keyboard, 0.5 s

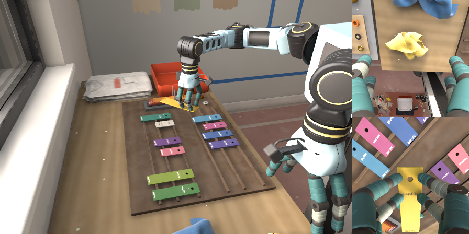R 46 491 861, 0 100 -1, -55 -1 -84, 21, tips 19 -19 130, 19 18 130, -19 18 130, -19 -19 130. L 216 363 312, 0 100 0, -25 0 97, 112, tips 19 66 131, 19 -66 131, -19 -66 131, -19 66 131. Base. Camera 1434, -1 54 84, 100 1 0

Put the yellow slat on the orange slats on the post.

R> a13 w114 q27 x15
